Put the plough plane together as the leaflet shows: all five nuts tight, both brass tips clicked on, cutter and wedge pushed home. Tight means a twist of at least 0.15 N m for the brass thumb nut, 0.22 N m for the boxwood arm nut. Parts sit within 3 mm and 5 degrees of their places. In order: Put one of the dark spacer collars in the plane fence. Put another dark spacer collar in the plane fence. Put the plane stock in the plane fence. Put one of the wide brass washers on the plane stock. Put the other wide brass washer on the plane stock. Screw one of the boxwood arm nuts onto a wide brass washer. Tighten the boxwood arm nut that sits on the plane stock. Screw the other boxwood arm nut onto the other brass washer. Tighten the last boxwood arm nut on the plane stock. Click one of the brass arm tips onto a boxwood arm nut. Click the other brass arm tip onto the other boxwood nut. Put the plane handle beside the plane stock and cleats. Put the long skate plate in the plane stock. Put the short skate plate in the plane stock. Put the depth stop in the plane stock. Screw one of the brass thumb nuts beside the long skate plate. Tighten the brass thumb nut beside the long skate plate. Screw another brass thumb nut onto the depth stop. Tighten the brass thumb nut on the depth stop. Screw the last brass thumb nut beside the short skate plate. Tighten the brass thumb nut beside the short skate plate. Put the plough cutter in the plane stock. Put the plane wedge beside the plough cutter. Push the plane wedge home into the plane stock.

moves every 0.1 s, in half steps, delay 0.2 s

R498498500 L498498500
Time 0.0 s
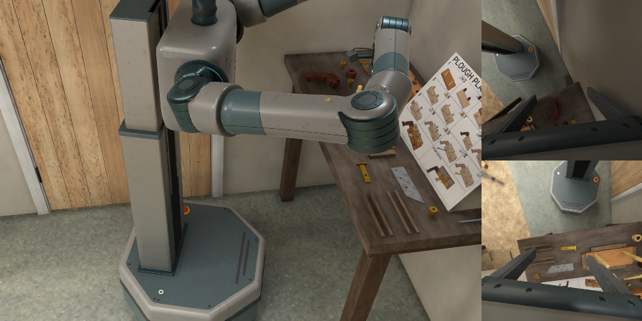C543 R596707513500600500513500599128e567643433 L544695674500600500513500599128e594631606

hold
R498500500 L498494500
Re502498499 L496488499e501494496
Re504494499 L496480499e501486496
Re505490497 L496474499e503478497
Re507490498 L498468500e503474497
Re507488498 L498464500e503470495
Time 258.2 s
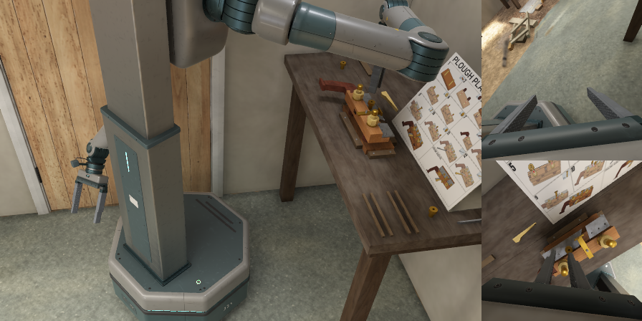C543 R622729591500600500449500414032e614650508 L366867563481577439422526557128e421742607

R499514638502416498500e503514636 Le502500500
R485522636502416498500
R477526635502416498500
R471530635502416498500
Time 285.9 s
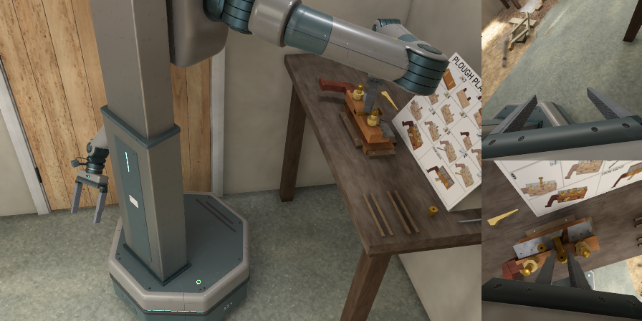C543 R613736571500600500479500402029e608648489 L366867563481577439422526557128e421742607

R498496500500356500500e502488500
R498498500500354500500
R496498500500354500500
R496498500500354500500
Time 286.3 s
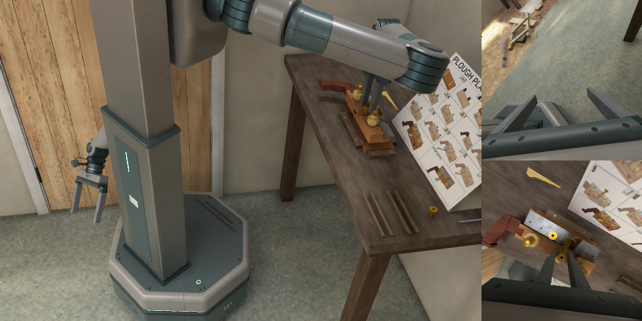C543 R613736571500600500558500419029e609647490 L366867563481577439422526557128e421742607

R496498500500356500500
R498498500500356500500
R498498500500356500500e502490502
R498498500500354500500
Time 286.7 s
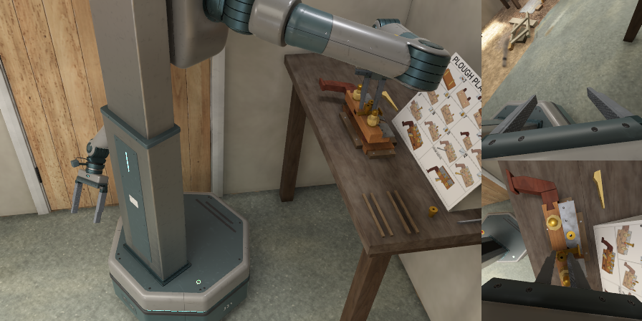C543 R613736571500600500599500489029e609646490 L366867563481577439422526556128e421742607

R498496500500354500500
R496496500500356500500
R496498500500356500500
R496498500500356500500
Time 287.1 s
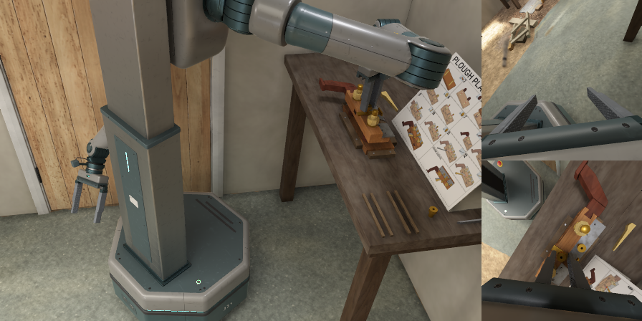C543 R613736571500600500574500567029e609645490 L366867563481577439422526557128e421742607

R498498500500354500500e502492504
R498498500500354500500
R498498500500354500500
R496498500500356500500
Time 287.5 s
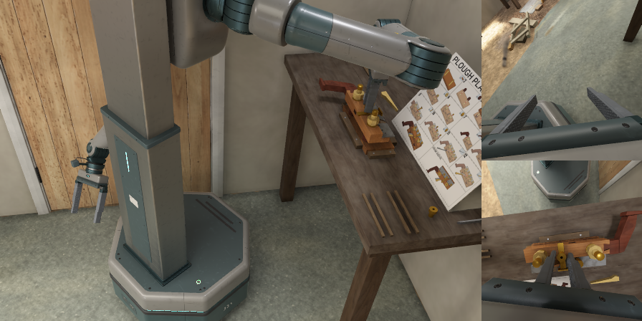C543 R613736571500600500501500600029e609645490 L366867563481577439422526556128e421742607

R496498498500362500500
R498498498500396500500
R498498500500434500500e502494504
hold
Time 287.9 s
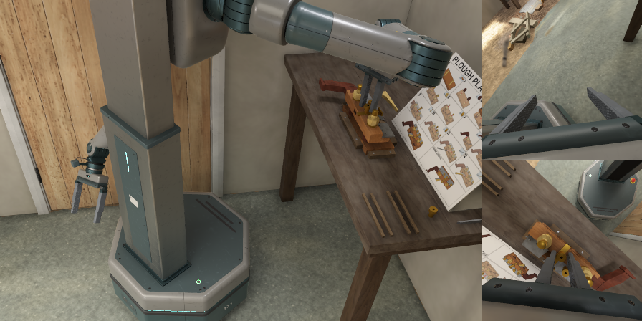C543 R613736571499600500427499568029e609644490 L366867563481577439422526557128e421742607

R498496502500488498500
R498496500
hold
hold
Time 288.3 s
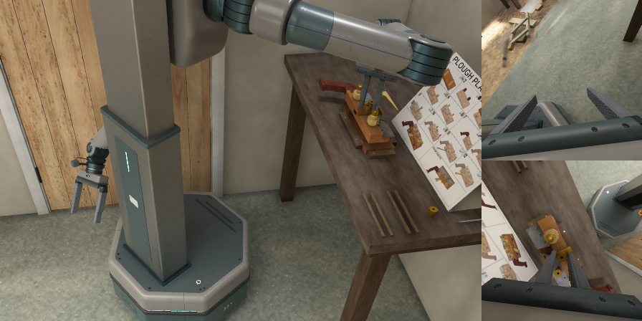C543 R613736571499600500410499544029e609643491 L366867563481577439422526557128e421742607

R498498500500500500471
hold
hold
hold
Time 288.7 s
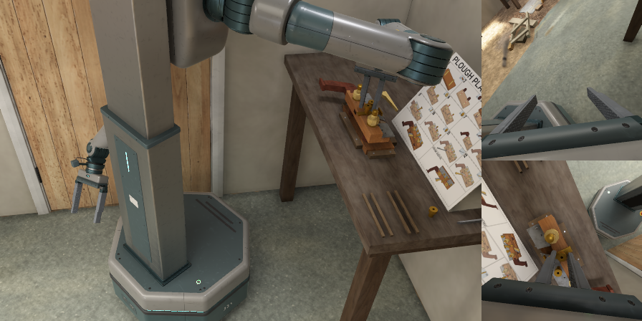C543 R613736571500600500410500544027e609643491 L366867563481577439422526557128e421742607

R498498500500508500500
R498498500500546500500
R498498500500590500500
R498498500500624500500
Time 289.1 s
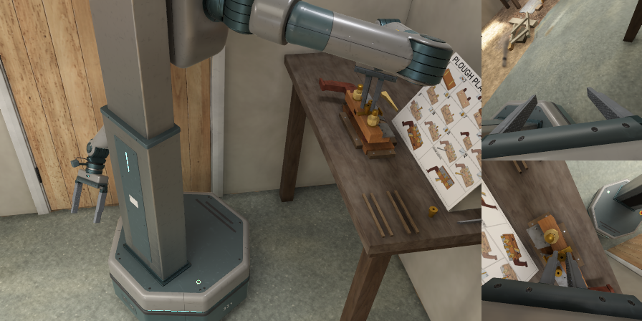C543 R613736571500600500411500546020e609643491 L366867563481577439422526557128e421742607

R498498500500638500500e500500500
R498498500500644500500
R498498500500646500500
R498498500500646500500
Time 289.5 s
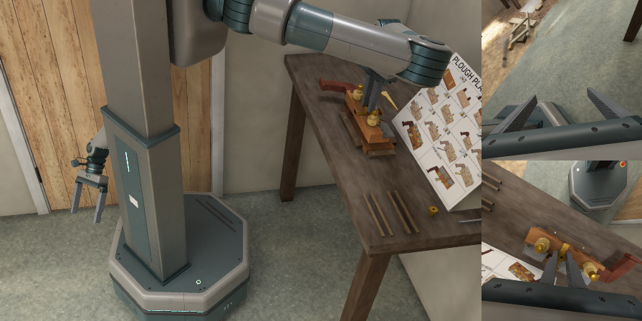C543 R613736571500600500460500592020e609644490 L366867563481577439422526557128e421742607

R498498500500644500500
R498498500500644500500
R498498500500644500500e500502502
R498498500500646500500
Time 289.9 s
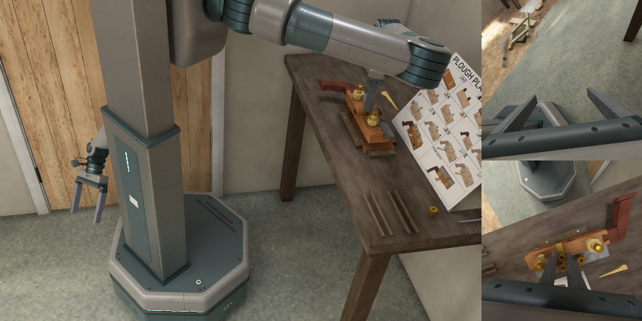C543 R613736571500600500542500591020e609645490 L366867563481577439422526557128e421742607

R498498500500646500500
R498498500500646500500
R498498500500646500500
R498498500500644500500e500502500
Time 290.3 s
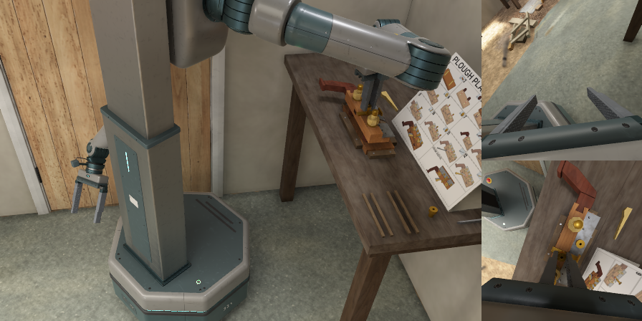C543 R613736571500600500595500530020e609646490 L366867563481577439422526557128e421742607

R498498500500644500500
R498498500500644500500
R498498500500646500500
R498498500500646500500
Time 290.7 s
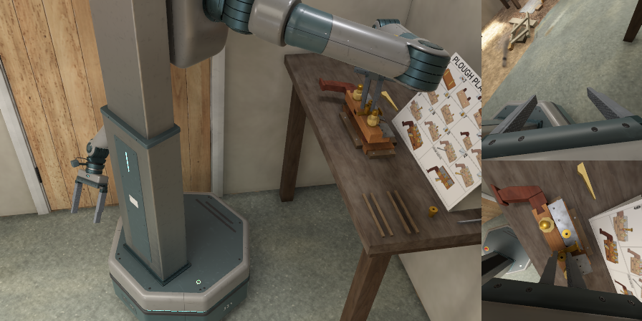C543 R613736571500600500586500449020e609647490 L366867563481577439422526557128e421742607

R498498500500646500500e500502500
R498498500500646500500
R498498500500644500500
R498498500500644500500
